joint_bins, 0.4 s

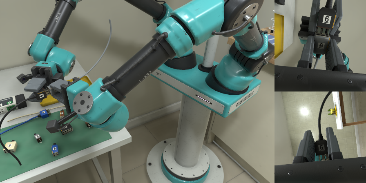R joints -1 49 86 121 46 114, 785 -36 220, 74 67 -1, -1 0 -100, 24. L joints -4 51 78 87 63 139, 725 -10 220, 26 -97 0, 0 0 100, 24. Camera 889 535 582, -53 -63 -58, -77 64 0

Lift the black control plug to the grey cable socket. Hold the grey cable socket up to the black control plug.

128 126 132 130 129 125 1 128 128 128 128 128 128 3
